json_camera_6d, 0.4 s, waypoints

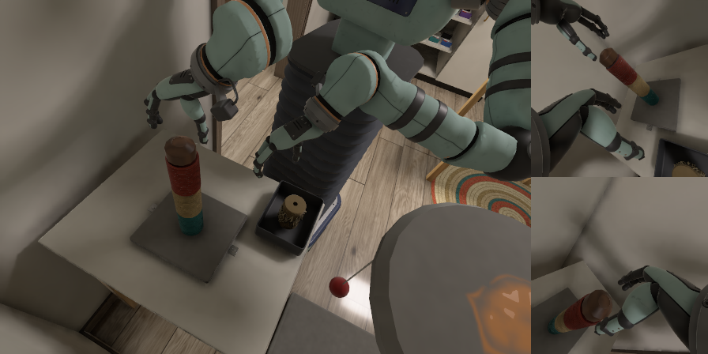R -139 -77 444, -17 60 79, -95 -32 4, 71, tips 14 -2 105, 18 83 105, 4 81 106. L 23 -27 530, -14 59 79, 88 -29 38, 72, tips 13 4 104, 18 -81 105, 3 -81 105. Base. Camera 672, 15 -59 -79
{"right": {"position": [-0.139, -0.077, 0.444], "rotation": [-0.280, 0.735, -0.617, -0.945, -0.323, 0.045], "gripper": 0.071, "thumb": [0.014, -0.002, 0.105], "index": [0.018, 0.083, 0.105], "middle": [0.004, 0.081, 0.106]}, "left": {"position": [0.023, -0.027, 0.530], "rotation": [-0.458, -0.750, 0.478, 0.877, -0.293, 0.380], "gripper": 0.072, "thumb": [0.013, 0.004, 0.104], "index": [0.018, -0.081, 0.105], "middle": [0.003, -0.081, 0.105]}, "base": [0.000, 0.000, 0.000]}

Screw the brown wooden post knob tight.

{"right": {"position": [-0.144, -0.134, 0.449], "rotation": [-0.063, 0.788, -0.612, -0.959, -0.218, -0.182], "gripper": 0.072, "thumb": [0.013, -0.003, 0.105], "index": [0.018, 0.082, 0.106], "middle": [0.004, 0.081, 0.106]}, "left": {"position": [0.024, -0.027, 0.530], "rotation": [-0.458, -0.749, 0.478, 0.877, -0.293, 0.381], "gripper": 0.072, "thumb": [0.013, 0.004, 0.104], "index": [0.018, -0.082, 0.105], "middle": [0.003, -0.082, 0.105]}, "base": [0.000, 0.000, 0.000]}
